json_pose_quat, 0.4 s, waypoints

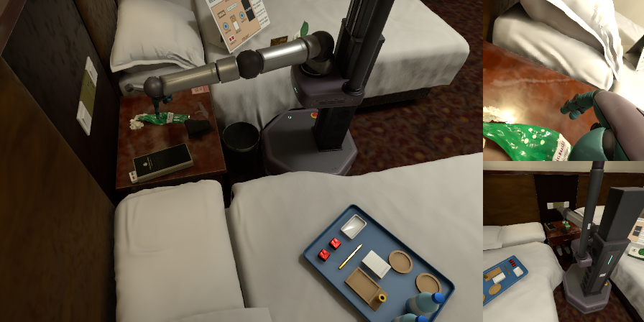R 751 65 640, 16 -2 -99, -10 -99 0, 88, tips 15 -5 125, 24 98 126, 6 99 125, -10 40 66, -21 39 60. Base. Camera 476 1063 1546, -5 -59 -80, -100 10 -1
{"arm": {"position": [0.751, 0.065, 0.640], "rotation": [0.004, 0.996, -0.050, 0.078], "gripper": 0.088, "thumb": [0.015, -0.005, 0.125], "index": [0.024, 0.098, 0.126], "middle": [0.006, 0.099, 0.125], "ring": [-0.010, 0.040, 0.066], "little": [-0.021, 0.039, 0.060]}, "base": [0.000, 0.000, 0.000]}

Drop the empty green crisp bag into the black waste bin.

{"arm": {"position": [0.751, 0.065, 0.577], "gripper": 0.078, "thumb": [0.015, 0.000, 0.124], "index": [0.024, 0.094, 0.126], "middle": [0.006, 0.094, 0.125], "little": [-0.021, 0.039, 0.059]}}
